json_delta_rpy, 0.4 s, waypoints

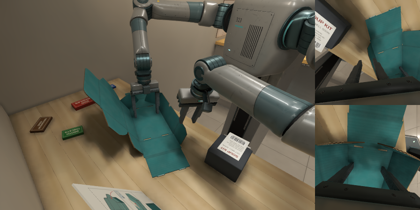R 556 -67 897, 0 17 -99, -100 2 0, 105. L 441 140 989, -3 -30 -95, 98 -19 3, 42. Base. Camera 727 564 1405, -28 -77 -57, -94 33 2

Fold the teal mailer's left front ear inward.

{"right": {"position": {"x": -0.8, "y": 0.6, "z": -10.4}, "rotation": {"roll": 0.2, "pitch": 0.3, "yaw": 0.0}, "grip": 0.83}, "left": {"position": {"x": -13.9, "y": 12.9, "z": -9.4}, "rotation": {"roll": -4.8, "pitch": 2.5, "yaw": 10.5}, "grip": 0.22}, "base": {"forward": 0.0, "left": 0.2, "turn_left": 0.0}}
